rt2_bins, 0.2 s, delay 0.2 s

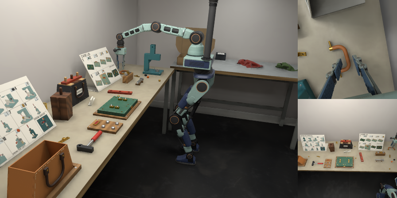R 721 0 58, 0 1 -100, 100 1 0, 40. Base. Camera -254 2200 638, 28 -89 -35, -95 -31 4

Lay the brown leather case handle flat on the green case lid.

0 127 128 116 128 128 128 182 128 128 128
